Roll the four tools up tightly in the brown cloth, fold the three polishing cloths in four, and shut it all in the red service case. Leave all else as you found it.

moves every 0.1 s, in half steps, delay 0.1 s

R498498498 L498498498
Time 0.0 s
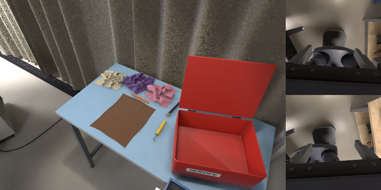C546 R310610198500600500565500424110e268582140 L264608246500600500565500424110e193580240

B502500501
B506498503
L498500500 B512496507
B519494511
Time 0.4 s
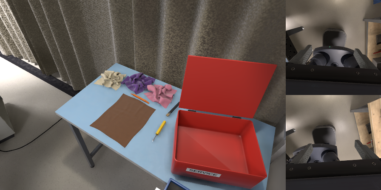C546 R311609200500600500565500424110e269582141 L265608247500600500565500424110e194580240

R500500500 B526493514
B531491517
B537489521
B543487524
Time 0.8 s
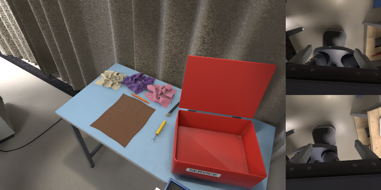C546 R322610211500600500569500427110e284582150 L273608256500600500569500428110e203580246

B549487527
B553486529
L498500502 B558484532
B563483535
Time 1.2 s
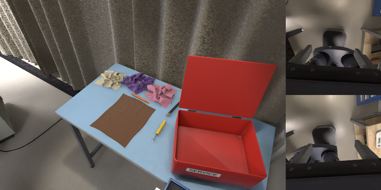C546 R339610230500600500575500433110e306582167 L287608271500600500575500433110e217580255

B566482536
B567482537
B571481539
B573481541
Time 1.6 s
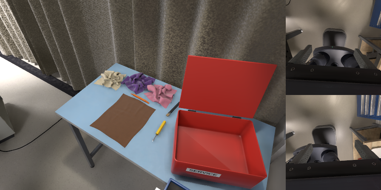C546 R358610257500600500581500442110e332582191 L302608293500600500581500442110e234580269

B575480541
B575480541
B574480541
B575480542
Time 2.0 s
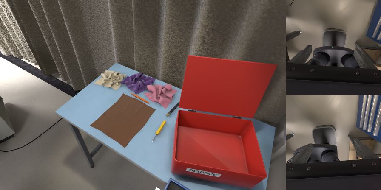C546 R374610286500600500587500450110e352582213 L315608315500600500587500451110e248580282

B574480541
B574481540
B569482538
B568482538
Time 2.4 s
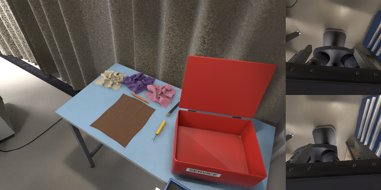C546 R390610324500600500593500462110e379582252 L327608345500600500593500462110e266580306

B563483535
B562483534
B556484531
B553485530
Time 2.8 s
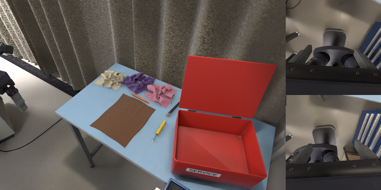C546 R398610353500600500596500471110e395582281 L333608368500600500596500472110e277580323

B546487526
B542488523
B536490520
B530492516
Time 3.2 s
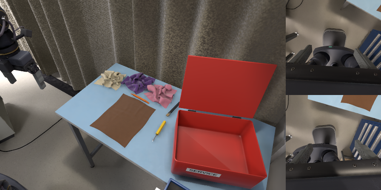C546 R402610374500600500598500478110e404582301 L337608384500600500598500478110e283580336

B525493514
B518495510
B511497506
hold
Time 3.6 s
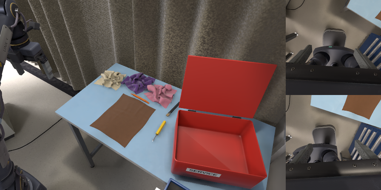C546 R403610383500600500598500481110e407582311 L337608392500600500598500481110e285580342

hold
hold
hold
hold
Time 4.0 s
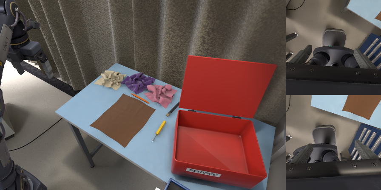C546 R403610383500600500598500481110e407582311 L337608392500600500598500481110e286580342

B503497500
B510489500
B520478501
L506500501 B530468501
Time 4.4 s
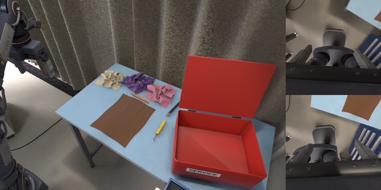C546 R407609386500600500598500481110e412582314 L341608394500600500598500481110e290580345

B538460501
B541457501
B541456502
B537461502
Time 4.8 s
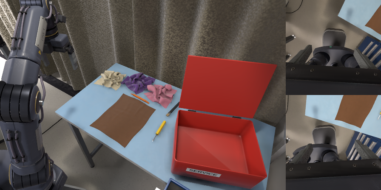C546 R428610400500600500598500481110e432582327 L362608408500600500598500482110e310580357

B530469501
B520479500
R491496493
B502497500
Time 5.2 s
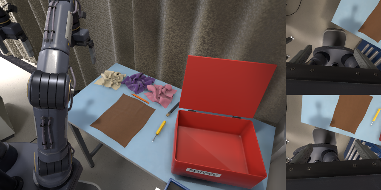C546 R439610407500600500598500482110e442582334 L373608415500600500598500482110e320580364

hold
B502499500
B503498500
B503496501
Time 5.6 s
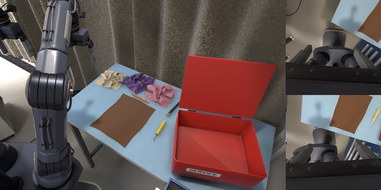C546 R438610407500600500598500482110e443582335 L373608415500600500598500482110e321580365

B503496501
B504496500
B505495500
B505494500
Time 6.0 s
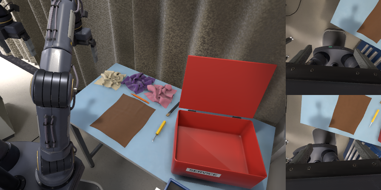C546 R440610408500600500598500482110e445582336 L375608416500600500598500482110e323580366

B506494500
B506494500
B507493500
B507492500
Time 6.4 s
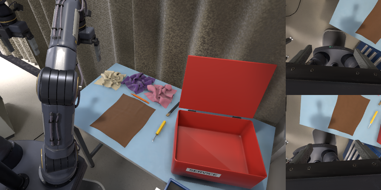C546 R443610410500600500598500482110e448582338 L378608418500600500598500482110e326580368

B507492500
B507492501
B508492501
B508492500
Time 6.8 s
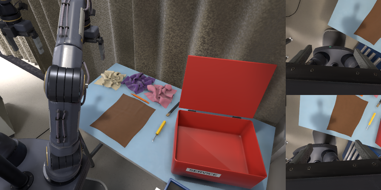C546 R447610412500600500598500482110e451582340 L381608420500600500598500482110e329580370

B508492500
B508492500
B508492500
B508492500
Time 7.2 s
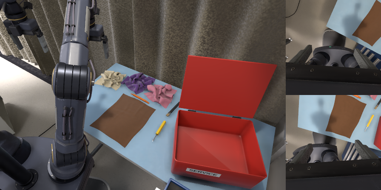C546 R451610415500600500598500482110e456582343 L385608423500600500598500482110e334580373

B507492501
B507492501
B507492500
B507493500
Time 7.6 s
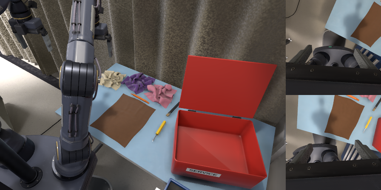C546 R455610417500600500598500482110e460582346 L389608425500600500598500482110e338580375

B506494500
B505494500
B505494500
B505495500
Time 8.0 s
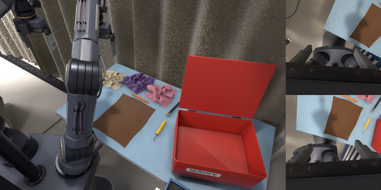C546 R458610419500600500598500482110e462582347 L392608427500600500598500482110e341580377

B504496500
B503496500
B503497500
B503497500
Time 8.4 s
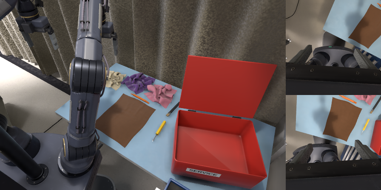C546 R459610420500600500598500482110e464582348 L393608428500600500598500482110e342580378

hold
hold
hold
hold
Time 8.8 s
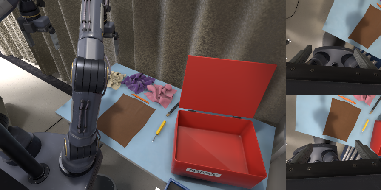C546 R460610421500600500598500482110e465582349 L394608429500600500598500482110e343580379

hold
hold
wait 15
R505506495500502500495
R513516492500502500490
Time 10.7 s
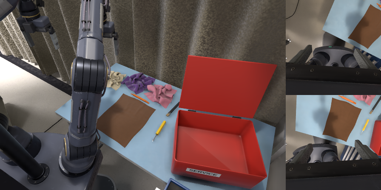C546 R460610421500600500598500482110e465582349 L394608429500600500598500482110e343580379

R526530487500504498500
R538544483500506498484
R547556478500508498500
R554566474500510498495
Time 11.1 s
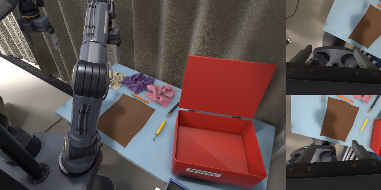C546 R467619418501600499598499478094e468582343 L394608429500600500598500482110e343580379

R558570474499510496500
R558570474499510496495
R556566474500510498500
R558568474500510498495
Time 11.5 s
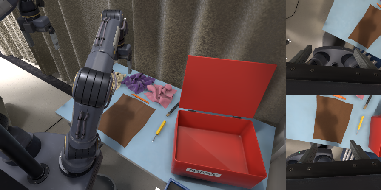C546 R478632414503600499596497472084e470583338 L394608429500600500598500482110e343580379

R556568474500510498500
R556570474499510496495
R557568476499510496500
R557568476499510496494
